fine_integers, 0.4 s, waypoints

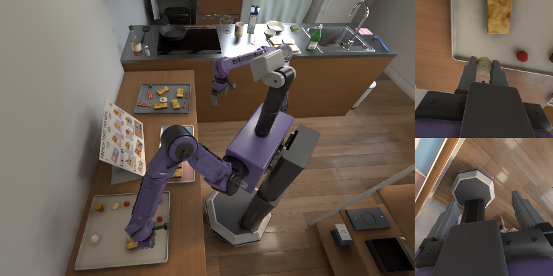R 379 -191 278, 0 0 -100, 0 -100 0, 94. L 218 564 113, -1 0 -100, 64 -77 -1, 27. Base. Camera -46 565 1044, 33 -50 -80, -82 -57 2
37886,-19063,27803,-31415,-21,-13,9400,21841,56355,11286,-29505,-10644,106,2683,0,0,0

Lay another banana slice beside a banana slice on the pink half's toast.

37881,-19061,27824,-31414,-24,-16,9400,27061,51940,10815,-29527,-10652,-24,2523,2,-2,1
